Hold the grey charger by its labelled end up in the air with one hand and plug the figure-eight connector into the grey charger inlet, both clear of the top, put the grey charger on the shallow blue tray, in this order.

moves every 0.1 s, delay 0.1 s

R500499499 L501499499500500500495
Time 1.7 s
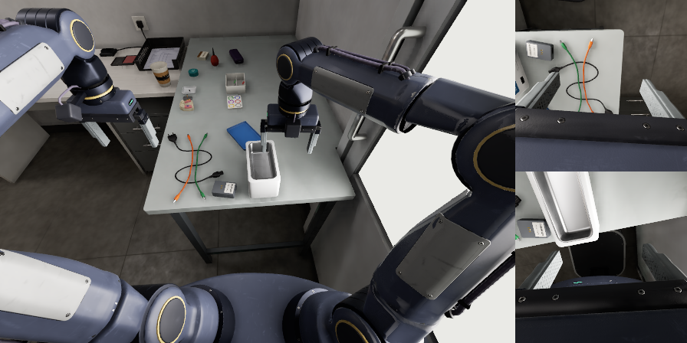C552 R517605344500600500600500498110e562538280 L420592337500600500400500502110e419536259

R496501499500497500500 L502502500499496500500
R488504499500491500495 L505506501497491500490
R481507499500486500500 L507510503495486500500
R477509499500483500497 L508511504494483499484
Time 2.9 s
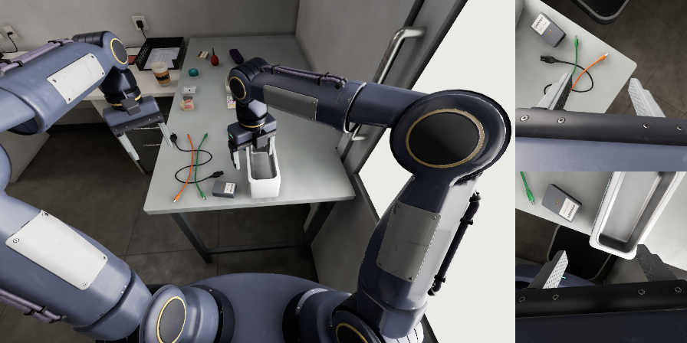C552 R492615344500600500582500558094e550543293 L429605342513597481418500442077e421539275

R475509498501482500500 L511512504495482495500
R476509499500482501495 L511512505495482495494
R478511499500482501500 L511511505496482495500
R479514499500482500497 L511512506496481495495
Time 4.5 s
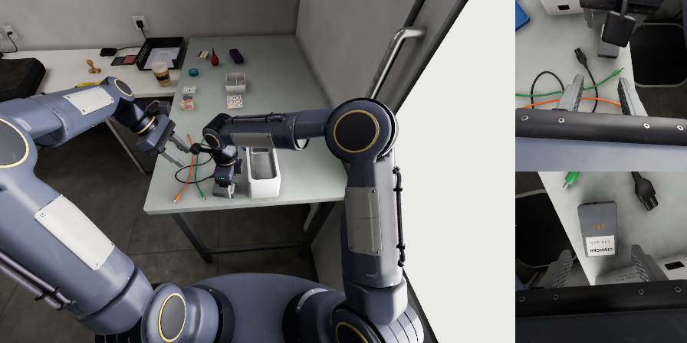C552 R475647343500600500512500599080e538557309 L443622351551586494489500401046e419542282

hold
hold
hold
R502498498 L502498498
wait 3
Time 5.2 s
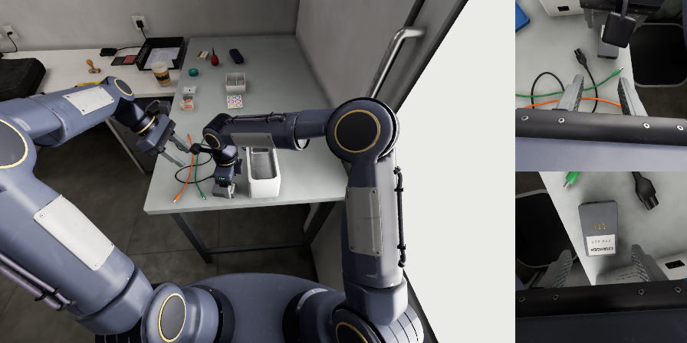C552 R475646343500600500513500599080e539557308 L443622351551586494488500401046e419542282

R501511500
R500521500
R501524499
R500518499
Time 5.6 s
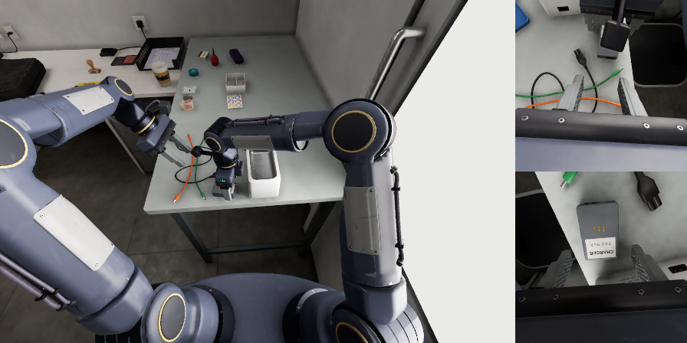C552 R475652343500600500512500599080e537559310 L443622351551586494488500401046e419542282

R501511499
hold
hold
R501499499501500501460
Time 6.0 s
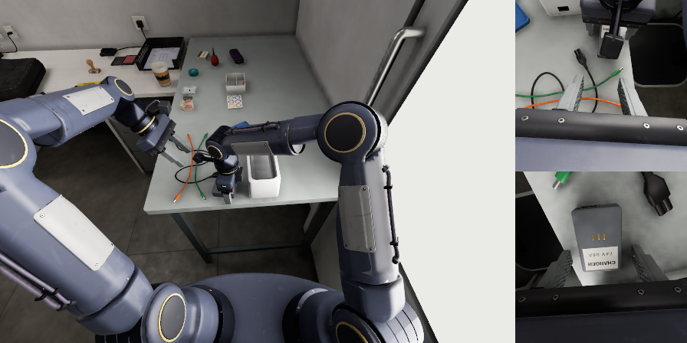C552 R475656343500600500513500599080e537560311 L443622351551586494488500401046e419542282

R500499499501500500460
R501499499500500500460
hold
R501499500500500500460
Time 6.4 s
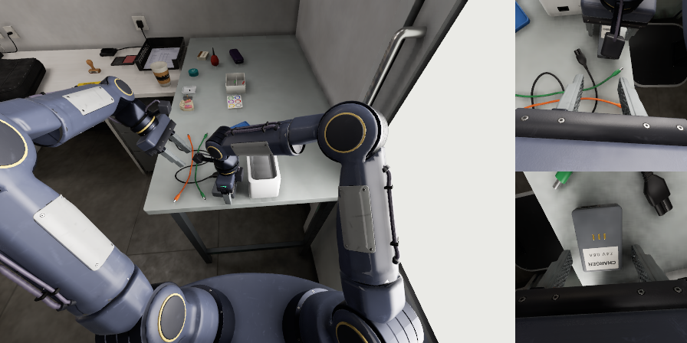C552 R475656343500600500513500599078e537560311 L443622351551586494488500401046e419542282

R500499499500500500460
R500499499500500500460
R501499499500500500490
R501499499500500500490
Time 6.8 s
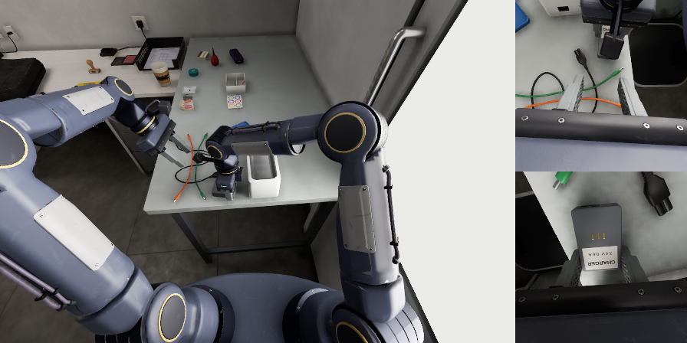C552 R475656343500600500513500599049e537560311 L443622351551586494488500401046e419542282

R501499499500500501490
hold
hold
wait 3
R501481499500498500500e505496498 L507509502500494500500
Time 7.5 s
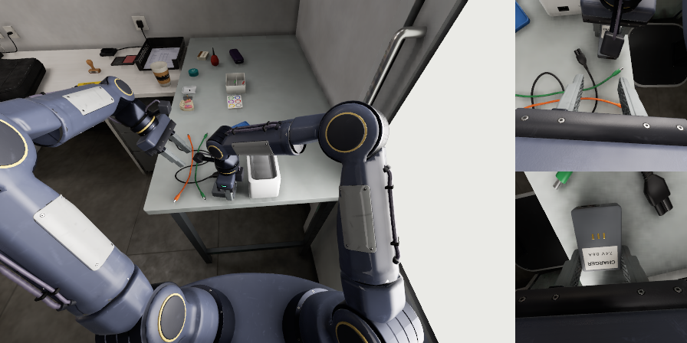C552 R475656343500600500513500599049e537560311 L443622351551586494488500401046e419542282

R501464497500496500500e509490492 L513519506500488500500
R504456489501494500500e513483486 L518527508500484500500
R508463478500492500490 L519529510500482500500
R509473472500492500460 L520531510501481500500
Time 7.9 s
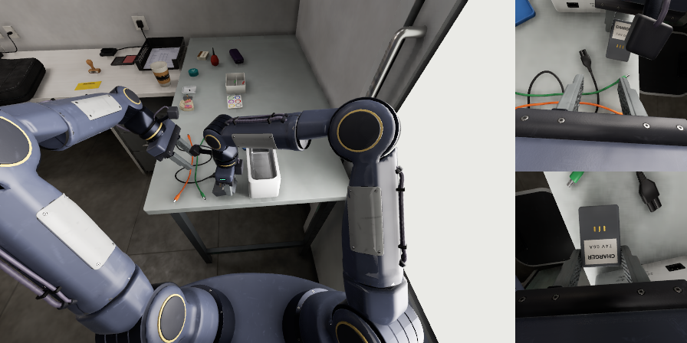C552 R476643340500600500506500600052e542554306 L448630354552586502505500400046e420542284

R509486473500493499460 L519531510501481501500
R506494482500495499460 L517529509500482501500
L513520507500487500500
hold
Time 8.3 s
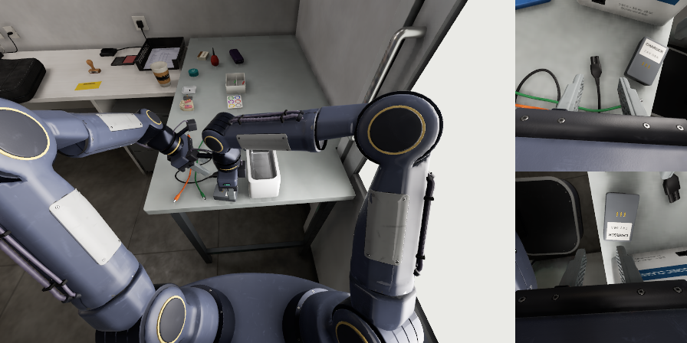C552 R479637332500600501497499600034e545550302 L456643358549586515531499405046e423544288

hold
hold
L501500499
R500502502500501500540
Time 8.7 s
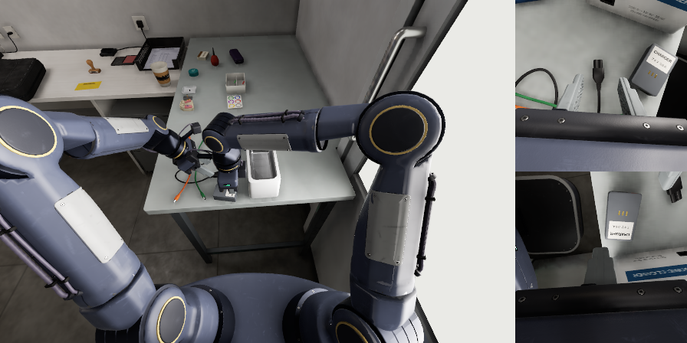C552 R479637332500600500497500600000e545550302 L456644359549586517533500406046e423544288

R498509507500504500540
R497515512500507500540
R497517514500508500540
R497515514500508501540
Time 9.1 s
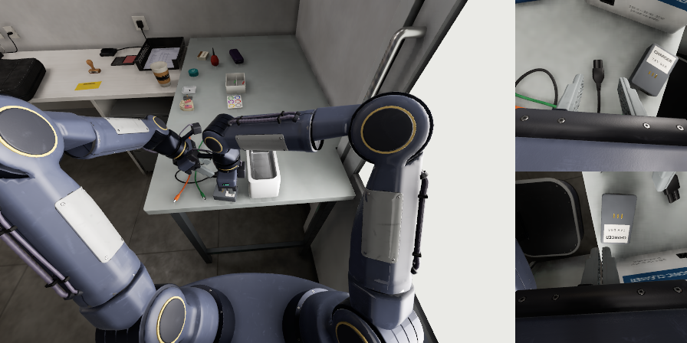C552 R478641334501600500502500600010e543552304 L456644359549586517533500406046e423544288

R497513511500507501540
R498509508500505500540
R499504503501502500527
hold
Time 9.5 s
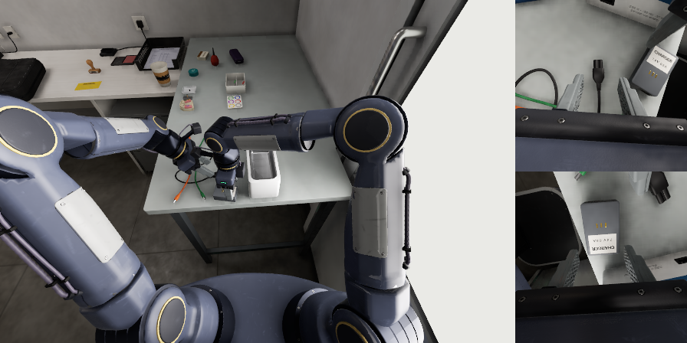C552 R476646339500600499512500599068e540555307 L456644359549586517533500406046e423544288

R501499499
hold
R501504500
R501515499
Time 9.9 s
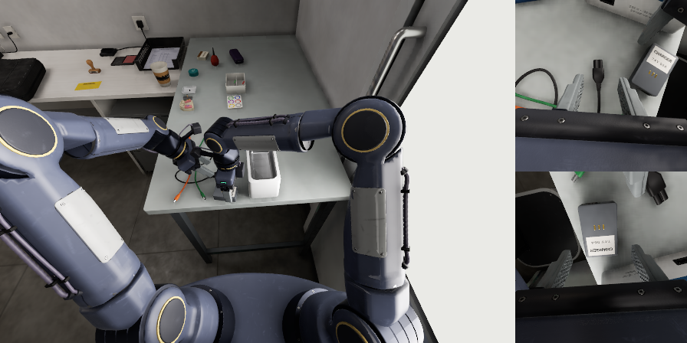C552 R476647340500600500512500599081e540555308 L456644359549586517533500406046e423544288

R501523499
R501522499
R501515499
R501507499
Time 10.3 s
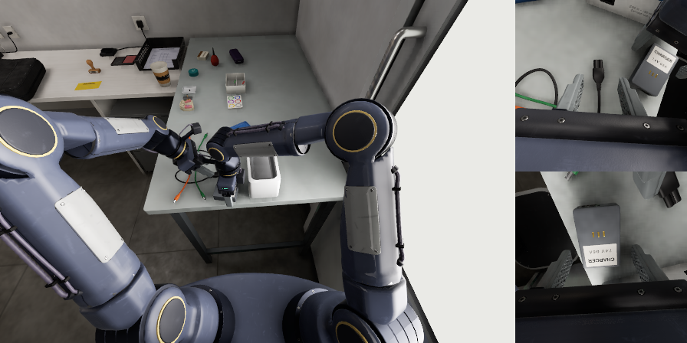C552 R476655340500600500512500599081e539558310 L456644359549586517533500406046e423544288

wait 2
R501499499500500500460
R500499499500500500460
R500499499500500500460
hold
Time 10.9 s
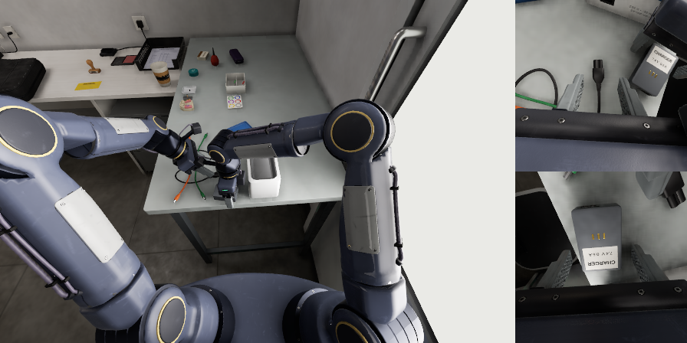C552 R476656340500600500512500599081e538559310 L456644359549586517533500406046e423544288

hold
R501499499500500500460
R501499499500500500460
R501499500500500500490
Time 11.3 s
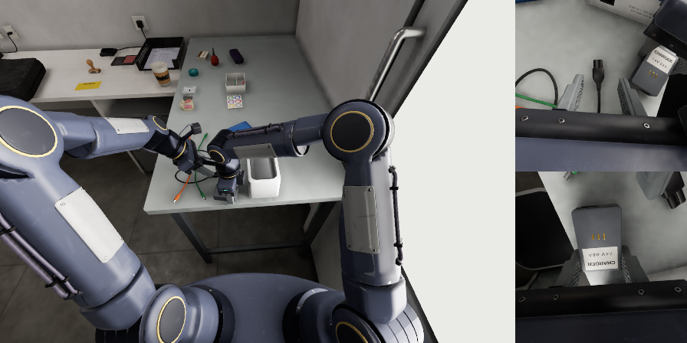C552 R476656340500600500512500599050e538559310 L456644359549586517533500406046e423544288

R501500500500500500490
R501500499500500500490
hold
hold
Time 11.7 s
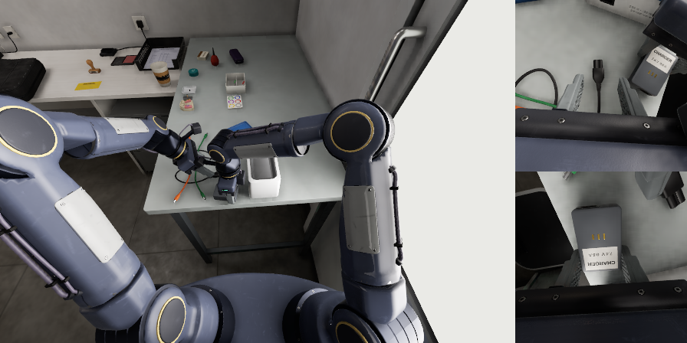C552 R476656340500600500512500599049e538559310 L456644359549586517533500406046e423544288

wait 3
R501488499500499500500
R502477498500498500500
R503467498500496500500
R504465497500494500500 L501499499500499500500
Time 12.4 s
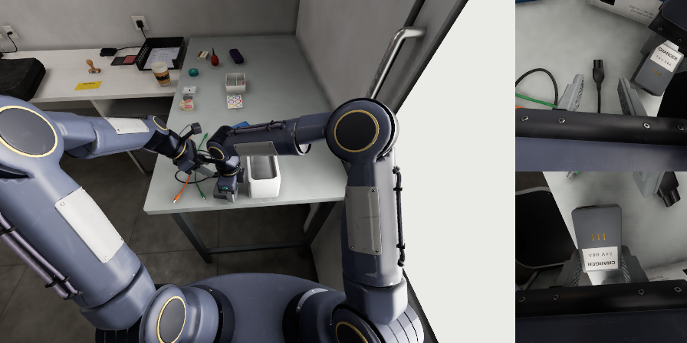C552 R477652340500600500511500599049e539557309 L456644359549586517533500406046e423544288

R507469497500492500500 L504504501500496500500
R510476496500490500500 L507510503500494500500
R511485496500490500500 L508512504500493500500
R509490496500492500500 L507510503500494501500
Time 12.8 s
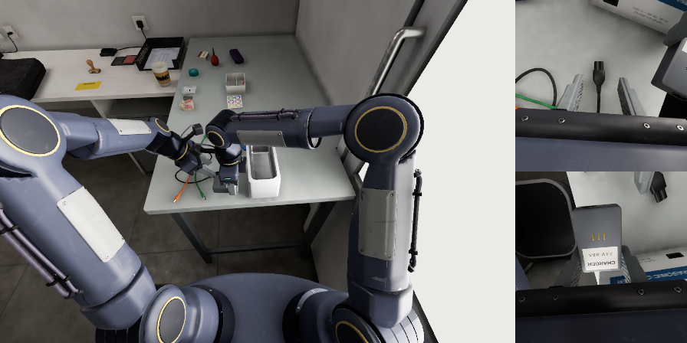C552 R480639339500600500498500600049e545552304 L458647360548586520539500408046e424544290

R505495497500495500500 L504506501501496501500
hold
hold
hold
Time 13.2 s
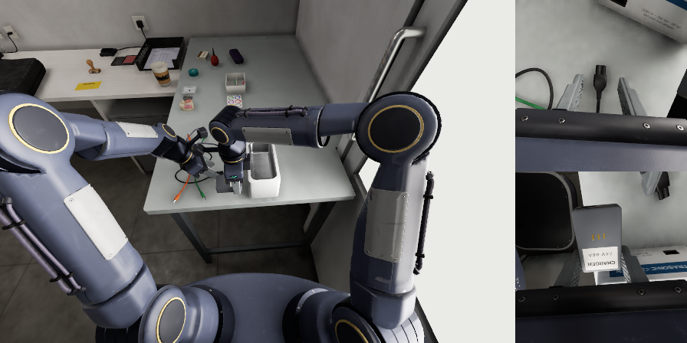C552 R481637338500600500492500600049e547551304 L459649361546586522543500410046e424545291

L501506500
L501514500
L501516499500500499500
L500512499
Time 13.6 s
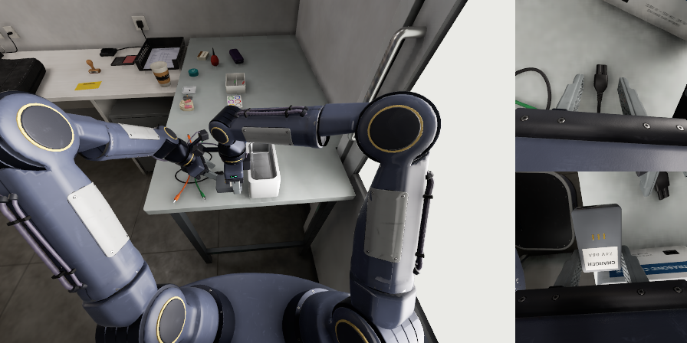C552 R481637338500600500492500600049e547551304 L459653361547586522543500410046e423547294

L500506499500500500500
hold
hold
L501499499500500500460
L501499499500500500460
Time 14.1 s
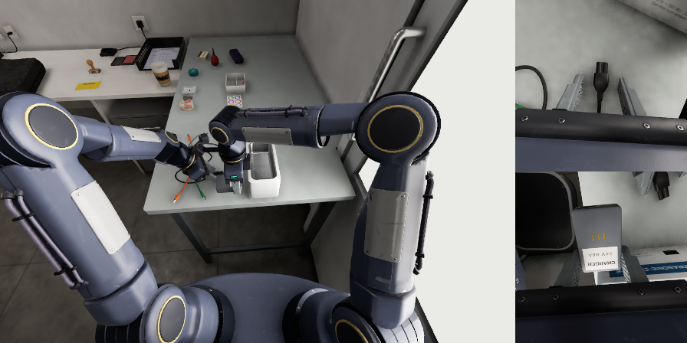C552 R481637338500600500492500600049e547551304 L459655361547586522543500410046e423547295

L501500499500500500460
L500500499500500500461
hold
L500499499
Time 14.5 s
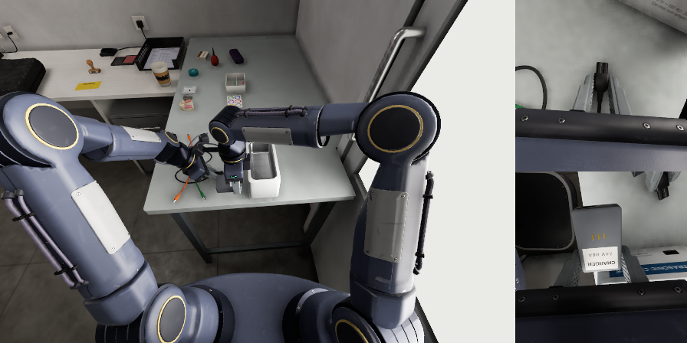C552 R481637338500600500492500600049e547551304 L459655361547586522543500410019e423548295

hold
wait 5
R500499501500499500500 L496492491500503500500
R498499502500498500500 L491484483500505500500
R497499503500498500500 L487477477500507500500
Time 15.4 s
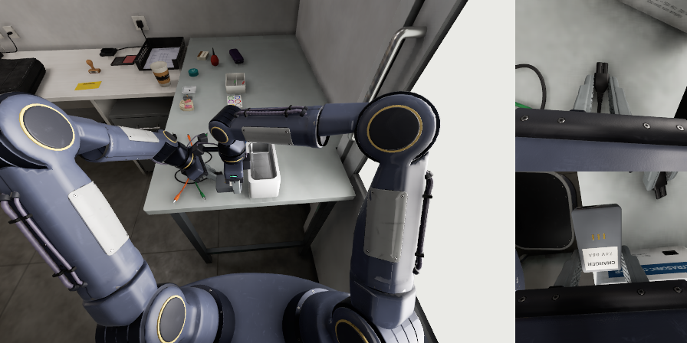C552 R481637338500600500491500600049e546552304 L458653359547586521540500409019e423547294

R497498503500498501500 L487475473500509500500
R498499504500498501500 L489474470500510500500
R499499503500498500500 L493475469500510500500
R499499502501498500500 L498478470499510500500
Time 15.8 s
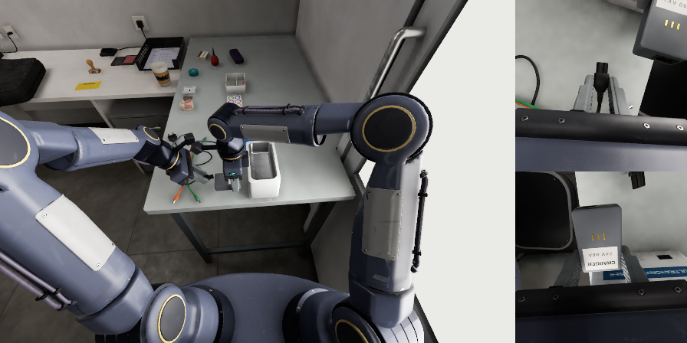C552 R480637340500600500488500599049e546553305 L453643348550585515529500404019e420542282

R498499502501498500500 L502480473499510500500
R498499503500498500500 L503483477500508500500
R499499502500498500500 L503487482500506500500
R500499501 L502492488500504500500
